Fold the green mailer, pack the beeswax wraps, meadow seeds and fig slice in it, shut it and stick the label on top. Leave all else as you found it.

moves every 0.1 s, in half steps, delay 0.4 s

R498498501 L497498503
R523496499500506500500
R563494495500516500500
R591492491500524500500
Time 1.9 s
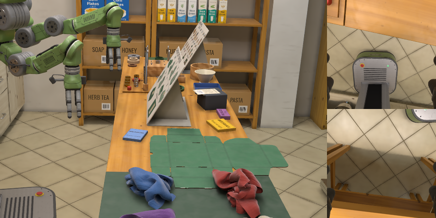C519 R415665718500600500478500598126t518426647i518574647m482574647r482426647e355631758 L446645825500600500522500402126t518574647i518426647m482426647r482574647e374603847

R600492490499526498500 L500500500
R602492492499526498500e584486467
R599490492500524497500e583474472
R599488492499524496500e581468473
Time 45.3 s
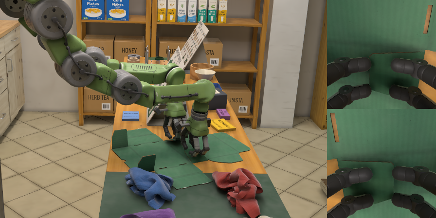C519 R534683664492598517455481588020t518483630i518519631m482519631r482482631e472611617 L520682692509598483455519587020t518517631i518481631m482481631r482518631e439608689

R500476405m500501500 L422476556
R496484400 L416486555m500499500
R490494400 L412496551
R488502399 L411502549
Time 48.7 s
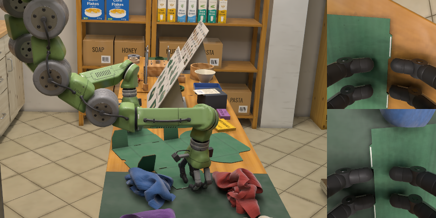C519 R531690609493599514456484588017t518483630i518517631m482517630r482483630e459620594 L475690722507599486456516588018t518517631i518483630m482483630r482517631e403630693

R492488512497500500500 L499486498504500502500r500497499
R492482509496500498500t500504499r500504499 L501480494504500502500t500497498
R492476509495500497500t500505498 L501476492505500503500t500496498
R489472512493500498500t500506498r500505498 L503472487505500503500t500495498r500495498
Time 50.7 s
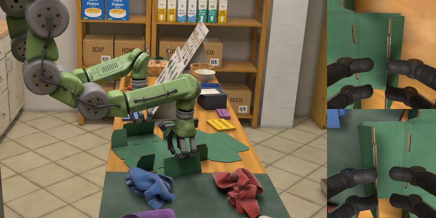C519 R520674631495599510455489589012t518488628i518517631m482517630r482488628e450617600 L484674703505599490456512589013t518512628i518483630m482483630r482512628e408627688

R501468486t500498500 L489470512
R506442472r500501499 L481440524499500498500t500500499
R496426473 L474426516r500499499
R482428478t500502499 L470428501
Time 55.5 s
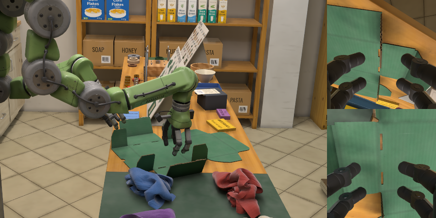C519 R516669640492599515456484588044t518466647i518527646m482527646r482473646e450617602 L461666684553584507456521587042t518530647i518472647m482472646r482528647e355633676

R497510500 L499516493502500490500
R497510500 L503518495502500493500m500499500
R497510500 L507518497
R497510500 L510516500
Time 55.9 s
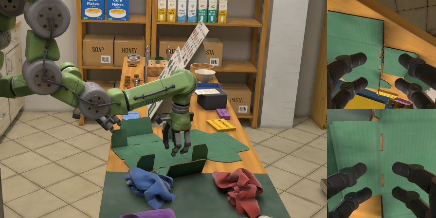C519 R516672640493599514456484588037t518472646i518526646m482526646r482474646e450618602 L458669681563577512456522587040t518528646i518473647m482473646r482527647e342630681

R497508500 L511514501
R497508500 L511514504
R498510501 L511514504
R498510501 L511514501
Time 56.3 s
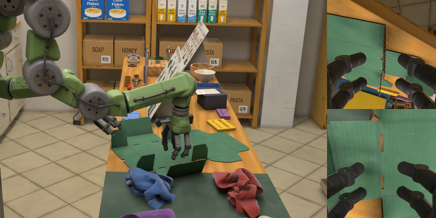C519 R516674640493599514456484588041t518471647i518528647m482528647r482471646e450618602 L459672680565575513457522587040t518528646i518473647m482473646r482527647e342630682

R497510500 L511514501
R497508500 L510514502
L506508501
hold
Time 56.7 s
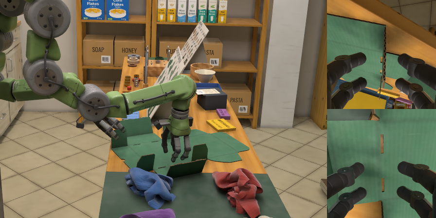C519 R516677641493599514456484588041t518471647i518529647m482529647r482471646e450619602 L462675681565575513457523587040t518528646i518473647m482472646r482527647e344631681

hold
hold
R499500498 Lt500495500i500505500m500505500r500495500
hold
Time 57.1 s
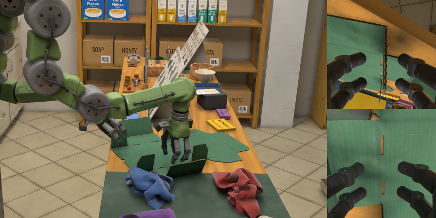C519 R516678641493599514456484588041t518471647i518529647m482529647r482471646e449620602 L464678681565575513457522587040t518528646i518473647m482472646r482527647e347632680

Lt500495500i500505500r500495500
Lt500495500i500505500m500505500r500495500
Lt500495500i500505500m500505500r500495500
Lt500495500i500505500m500505500r500495500
Lt500495500i500505500m500505500r500495500
Lt500495500i500505500m500505500r500495500
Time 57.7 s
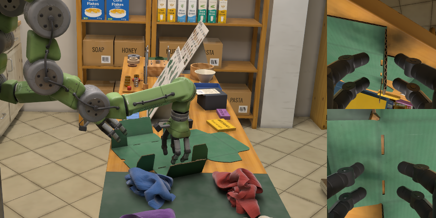C519 R516678641493599514456484588041t518471647i518529647m482529647r482471646e449620602 L464678681565575513457522587030t518523646i518477647m482477646r482523647e347632680

Lt500495500i500505500m500505500r500495500
Lt500495500i500505500m500505500r500495500
Lt500495500i500505500m500505500r500495500
Lt500495500i500505500m500505500r500495500
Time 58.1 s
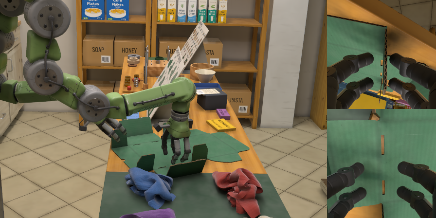C519 R516678641493599514456484588041t518471647i518529647m482529647r482471646e449620602 L464678681565575513457522587018t518516646i518483647m482482646r482517647e347632680

Lt500495500i500506500m500505500r500494500
Lt500499500i500506500m500505500r500494500
Lt500499499i500502499m500501499r500498499
Lt500487494i500518491m500517492r500483491
